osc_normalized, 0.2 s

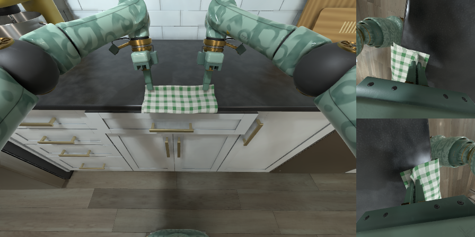R 605 -102 198, -27 8 -96, -96 0 27, 2. L 604 103 201, -27 -9 -96, 96 0 -27, 2. Base. Head 0 50. Camera 193 0 505, 64 0 -77, 0 -100 0

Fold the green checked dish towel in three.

[0.008, -0.003, -0.018, 0.000, 0.011, -0.001, 1.00, 0.010, -0.001, -0.020, -0.004, 0.010, -0.001, 1.00, 0.000, 0.000, 0.000, 0.000, 0.000]
